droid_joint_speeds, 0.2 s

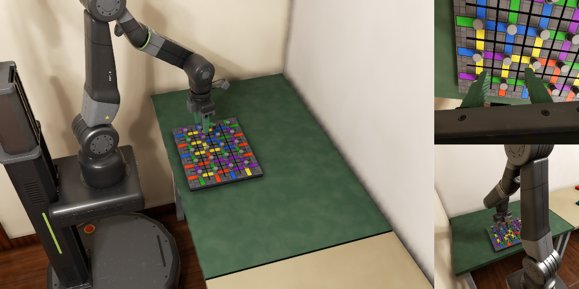R joints -16 20 110 -1 50 4, 411 30 97, 0 -1 -100, 22 -98 1, 50. Torso joints 389. Base. Camera 143 -1078 1079, 20 70 -69, 96 -28 0

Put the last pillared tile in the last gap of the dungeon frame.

[-0.02, -0.40, -0.11, 0.00, 0.51, 0.01, 0.55, 0.000, 0.000, 0.000, 0.00]
